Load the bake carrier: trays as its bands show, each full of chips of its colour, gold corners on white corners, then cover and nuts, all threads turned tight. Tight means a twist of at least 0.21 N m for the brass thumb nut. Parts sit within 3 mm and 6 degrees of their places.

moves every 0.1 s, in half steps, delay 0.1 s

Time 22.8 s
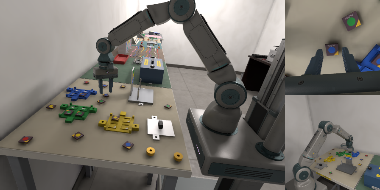C525 R462597444500600500414500450038e538495431

hold
hold
R498512501
R498524501
R500526500
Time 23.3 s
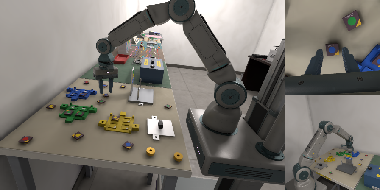C525 R462598445500600500414500450038e537496432

R502516499500500500485
hold
hold
hold
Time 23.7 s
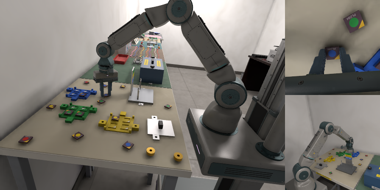C525 R462601445500600500414500450027e536497432

R501498502
R501486502500500500495
R492470502500504500500
R463458508500524500500
R430460517500546500500
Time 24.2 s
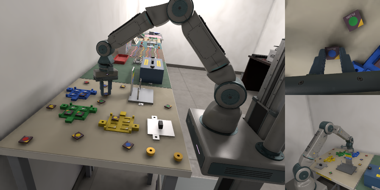C525 R461597445500600500413500452027e536497431

R399476523500566500500
R389494526500572500500
R404512520500560500500
R431522514500542500500
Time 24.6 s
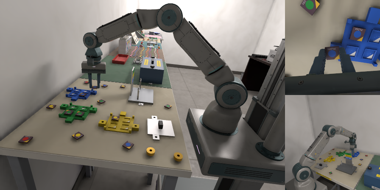C525 R444593449500600499401500488027e526507431

R465516507501522502500
hold
hold
R500500500500500500500
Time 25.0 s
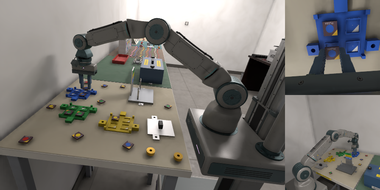C525 R435596450500600499400500508027e519517431

R500500500
hold
R502506499
R500518500
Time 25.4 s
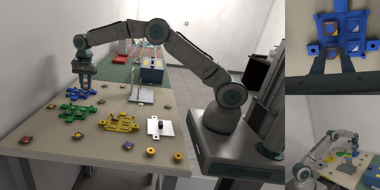C525 R435596450500600499400500508027e519517431

R500524500
R500518500
R500510500500500500510
R500504500500500500505
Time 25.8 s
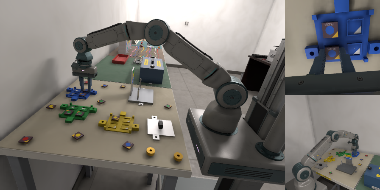C525 R435600450500600499400500508029e518519431

hold
hold
R500490500
R500476500
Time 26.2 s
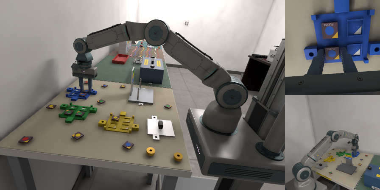C525 R435600450500600499400500508032e518519431

R513464519500508500506
R539462552500524500500
R564474584500538500500
R579492601500546500500
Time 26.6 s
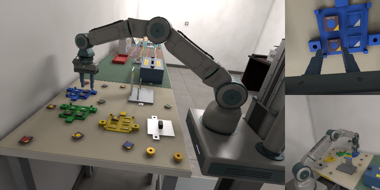C525 R440594457500600500402500518038e523513434

R575512594500544500500
R559524573500536500500
R537524544500522500500
R516512521
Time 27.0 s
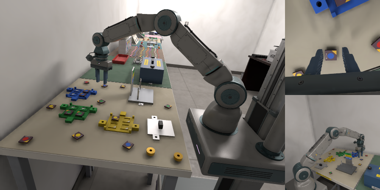C525 R453596474499600499410500544038e529508440

hold
hold
hold
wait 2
R500512500
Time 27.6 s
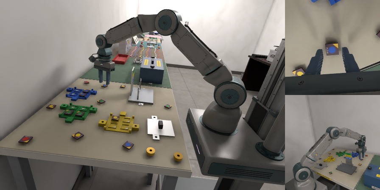C525 R454597475499600500411500545038e529508440

R499524498
R501524498
R502514499500500500485
R500506500
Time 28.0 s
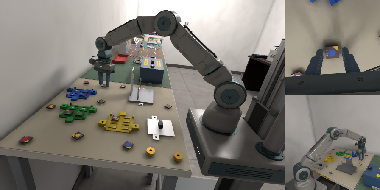C525 R454601475500600500411500545038e528509440

hold
R500504500
R500500500500500500495
R500488500
R495472497500506500500
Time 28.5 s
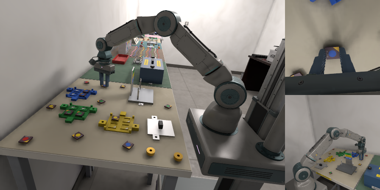C525 R454601475499600500411500545027e528510440

R471460479500530500500
R443458457500560500500
R417470439499586498500
R410482433500600500500
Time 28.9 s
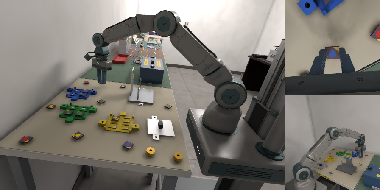C525 R449594471499600500422500562027e526510437

R407498430500606500500
R411508431500602500500
R424520442500582500500
R443526457501560502500
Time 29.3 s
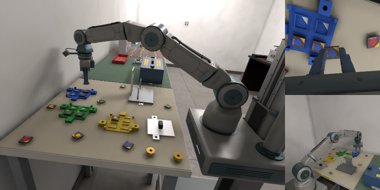C525 R429593455500600500487500599027e511530428

R469518477501532502500
hold
R498498501500502500500
R501498502
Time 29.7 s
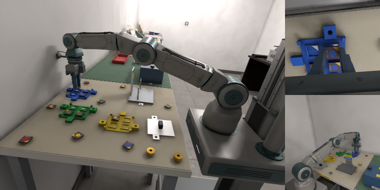C525 R423596451500600500507500600027e509537427

hold
R501506502
R501514502501500502500
R501522502
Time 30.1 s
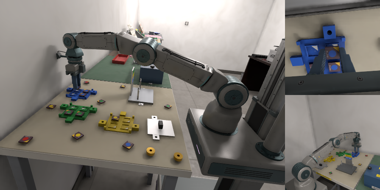C525 R423596451500600500508500600027e508538428

R502518499
R500510500501500502510
R500506500500500500505
hold
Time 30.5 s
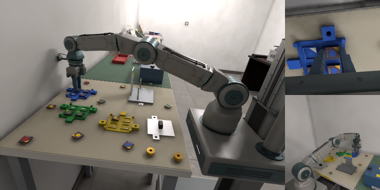C525 R423600451498600500508500600034e509536427

hold
R501492502
R500476500
R494464479499500504506
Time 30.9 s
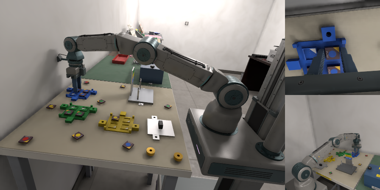C525 R424599451499600500508500600032e509536427

R481460439501502510500
R468466397502502514500
R459478372503502518500
R457496364501502520500e510462413
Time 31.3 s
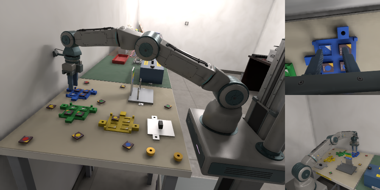C525 R420593441493600501509500600038e510530421

R459508364502502522500e510470413
R463518377501502520500
R471526406502502514500
R483524444500502508500
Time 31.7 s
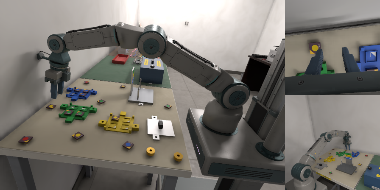C525 R413593414479598502510500600038e512524405

R491514475
R498502494
hold
hold
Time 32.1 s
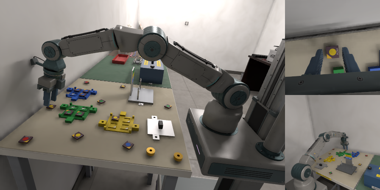C525 R411597407476597502511500599038e512525400

R500512500
R499522498
R499524498
R499514498500500500485
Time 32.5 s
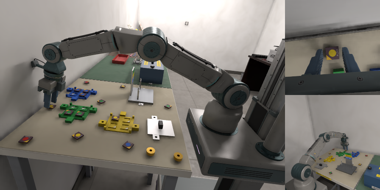C525 R410600406476597502511501599038e511526400

hold
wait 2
R500500500500500500496
R501488502
R506470498
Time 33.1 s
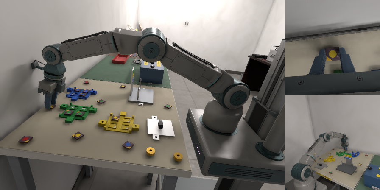C525 R410600406476597502511501599027e511527400

R537446490
R572434476
R605434466500498500500
R622448459
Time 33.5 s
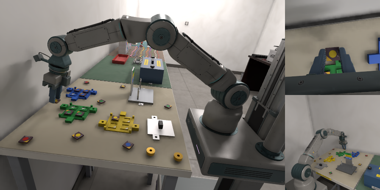C525 R423588402475597502510501599027e522509397

R634464458
R638474457502498499500
R639486454
R638498452499498498500
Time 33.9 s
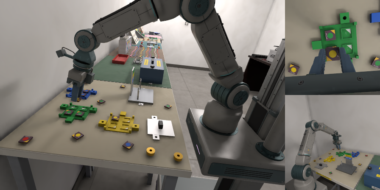C525 R449583394474597502509500600027e544489393

R638512452
R635522455499498498500
R631536456
R623546459
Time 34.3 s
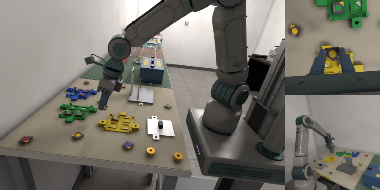C525 R473586387475597502508500600027e559481393

R599550467
R568546477499498498500
R534530489
hold
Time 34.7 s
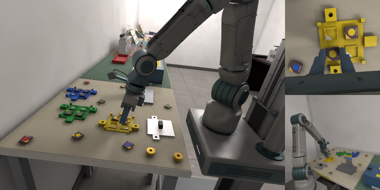C525 R492596381475597501507500600027e568477392

hold
hold
hold
R499510502501500502500
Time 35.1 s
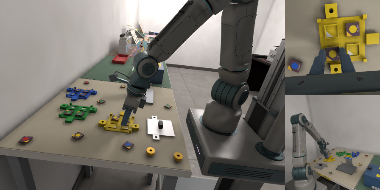C525 R492596381476597501507501600027e568477392

R499520502
R499522502501500502500
R498514501501500502510
R500506500500500500505
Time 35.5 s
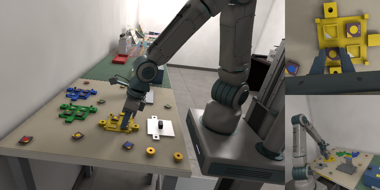C525 R492599381474597502507500600037e566478391

R500502500
R500486500
R501470496500496500506
R505464474500470494500
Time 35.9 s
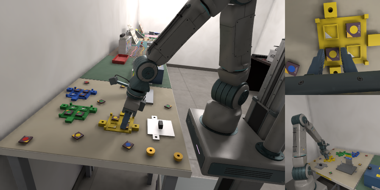C525 R492597381475597501506500600038e567477392

R511470449501440487500
R515484434503418481500
R518494427507408480500
R518506427511404478500e465516478
